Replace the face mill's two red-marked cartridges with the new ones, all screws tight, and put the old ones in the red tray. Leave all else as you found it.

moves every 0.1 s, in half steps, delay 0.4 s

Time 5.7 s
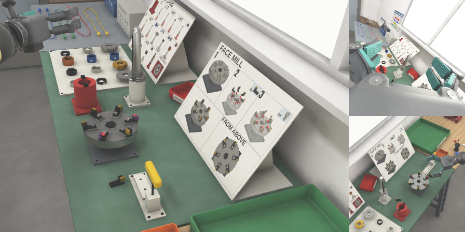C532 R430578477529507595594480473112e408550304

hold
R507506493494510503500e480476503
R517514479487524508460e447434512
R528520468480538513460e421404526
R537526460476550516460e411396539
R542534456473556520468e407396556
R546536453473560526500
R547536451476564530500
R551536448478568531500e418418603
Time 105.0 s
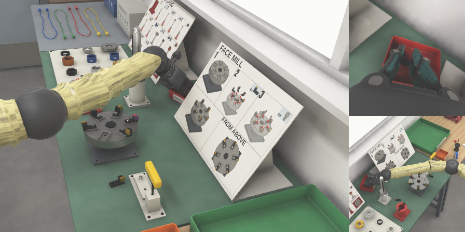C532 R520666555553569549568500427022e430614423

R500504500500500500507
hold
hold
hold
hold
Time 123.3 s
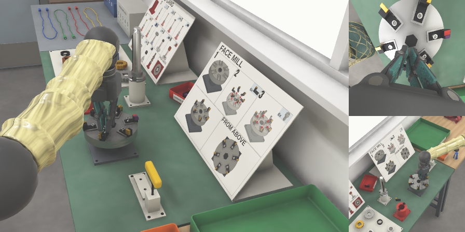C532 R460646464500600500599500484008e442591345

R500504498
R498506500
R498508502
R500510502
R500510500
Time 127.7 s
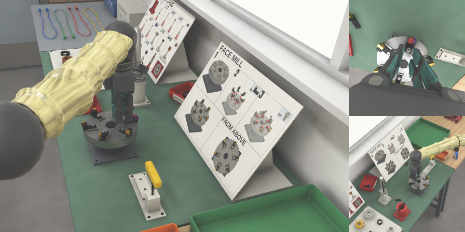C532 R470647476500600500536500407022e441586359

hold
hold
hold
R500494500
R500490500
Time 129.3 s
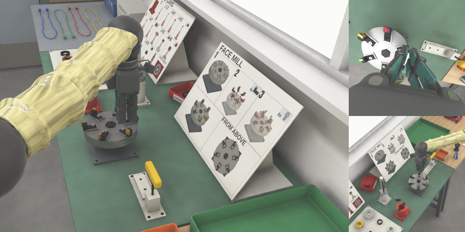C532 R476638454500600501532501405008e439583340

R508584471500502500500
R502566488
R499548496
R500522500
hold
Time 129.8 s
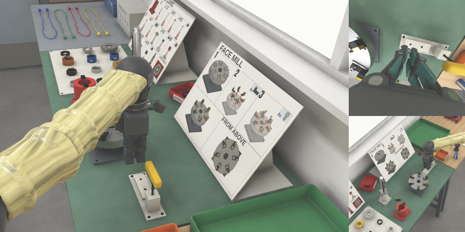C532 R482658436500600500530500405008e439593325

hold
R500500500
R500504500
R500506500
R500508502
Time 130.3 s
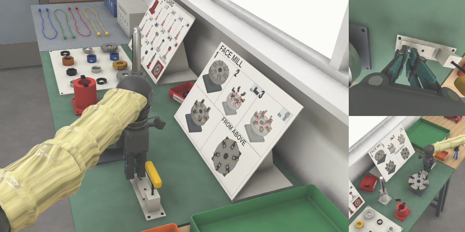C532 R482664435500600500529500404008e439595324

R500510502
R498512500
R498510500e502512498
R500508500
R500506500
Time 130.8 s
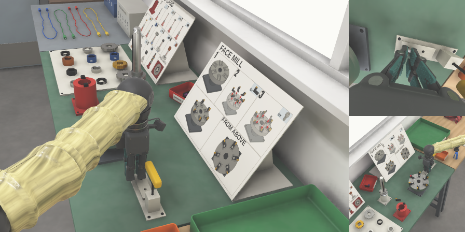C532 R482666435500600500529500404008e439596324

hold
hold
hold
R500498502500500500514
hold
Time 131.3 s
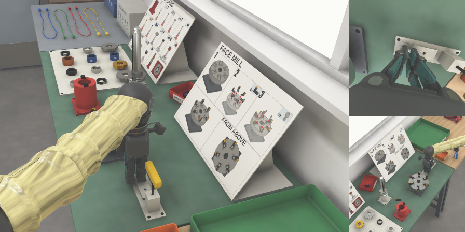C532 R482668435500600500529500404008e440598324

hold
R498500500
hold
hold
hold
R500486500
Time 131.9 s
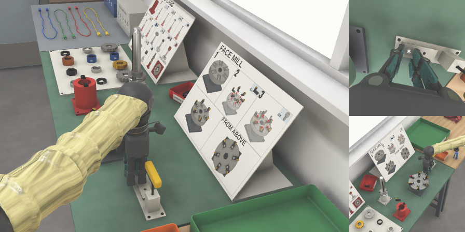C532 R482668436500600500529500404023e440598324

R500472500
R499450506499500496500
R496434515501500492508
R493416533505498481500
R487406552512498468500e489454508
R484410573514496456500e490454514
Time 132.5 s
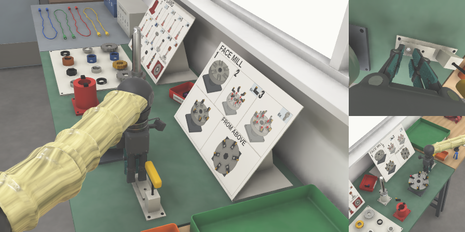C532 R482660436502600500529500404023e439595324

R482426587516496445500e491454523
R482442600521496438500e493456533
R481458604523494436500e498468545
R482480600523494438500e506484554
R485502591522494444500e511500559
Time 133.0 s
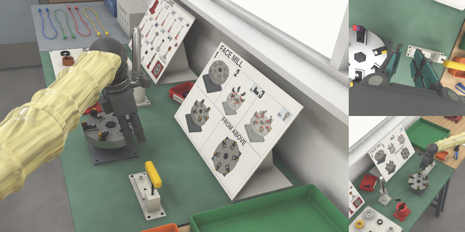C532 R479638455540591513532499405031e436582328

R487522565515496462500e513514549
R491530536509498477500
R498522512
hold
hold
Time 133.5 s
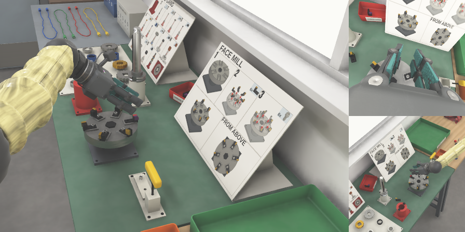C532 R475635476574562528535499406031e438579342

hold
R507516505
R513530508
R515532508
R513524506
R507514503
